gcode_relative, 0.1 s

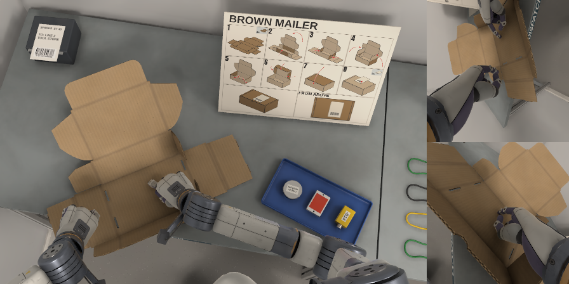R 435 41 5, 4 3 -100, 91 42 5, 0, tips 32 78 94, 30 114 120, 5 40 64, -10 38 59, -22 37 55. L 404 282 122, 28 52 -81, -63 73 25, 0, tips 33 -78 95, 29 -110 122, 5 -40 64, -10 -37 59, -22 -37 55. Camera 129 4 1245, 32 -9 -94, -29 -96 -1

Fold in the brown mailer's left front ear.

T1 G91 G1 X0.2 Y0.2 Z0.0
T1 M100 (index) -0.3 -1.0 0.4
T2 G91 G1 X-6.8 Y4.7 Z-4.0 A-4.8 B1.0 C-3.0 S0.0
